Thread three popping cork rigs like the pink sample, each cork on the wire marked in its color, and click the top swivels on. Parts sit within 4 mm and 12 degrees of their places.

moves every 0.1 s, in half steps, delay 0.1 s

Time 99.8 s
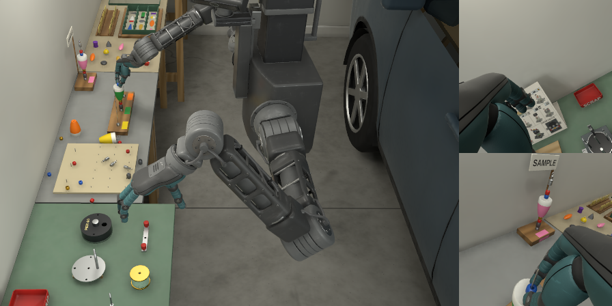C540 R403806714471594482447500585001t516536624i516561625m507544569r490541561e508728737 L470709452500600501599499516096t515512623i521394624m504394625r487393622e553728453

Ri500497499
Rt500501500i500499500
Rt500499500i500501500
Rt500496500i500503500
R500502500t500495500i500504500
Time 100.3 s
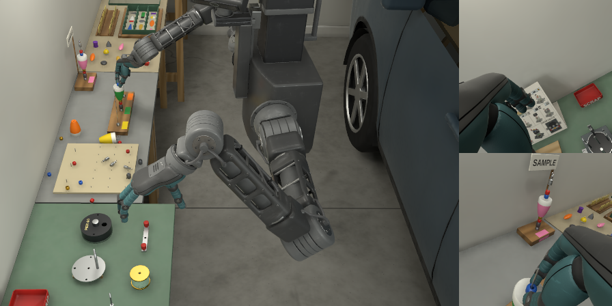C540 R403806714471594482447500585002t516536624i515562626m507544569r490541561e508728737 L470709452500600501599499516096t515512623i521394624m504394625r487393622e553728453

hold
Rt500498500
Ri499503500
hold
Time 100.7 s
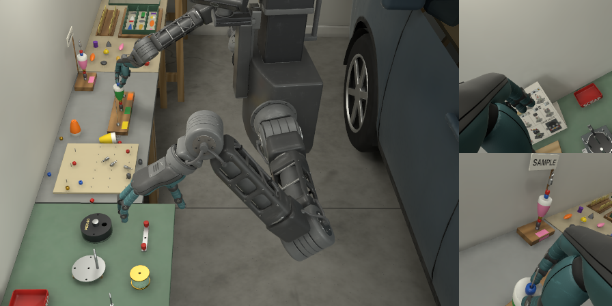C540 R403806714471594482447500585008t516531624i516565625m507544569r490541561e508728737 L470709452500600501599499516096t515512623i521394624m504394625r487393622e553728453

hold
hold
hold
hold
R504500501
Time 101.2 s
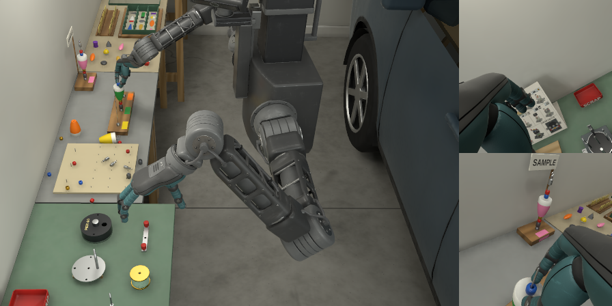C540 R403806714471594482447500585009t516531624i515567625m507544569r490541561e508728737 L470709452501600501599499516096t515512623i521394624m504394625r487393622e553728453

R513500504
R528498507
R541500501500502500500
R547510471500514498500t500498500i500498500m500500501r500500501
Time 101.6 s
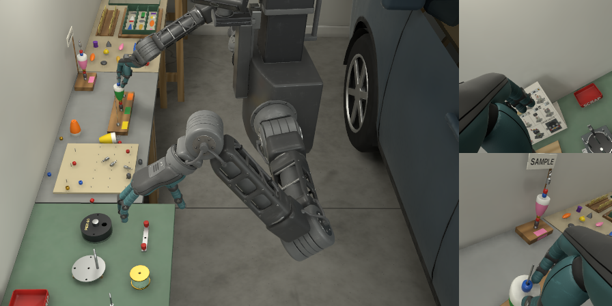C540 R406806715471594482447501585009t516531624i515567625m507544569r490541561e510725737 L470709452500600501599499516096t515512623i521394624m504394625r487393622e553728453

R547524434501526496500m500500502r500499503
R538532408501530496500t499498500r500499504
R528532399501532496500m500500502
R520532399501532494500t500499500m499500502r500500502e425580471
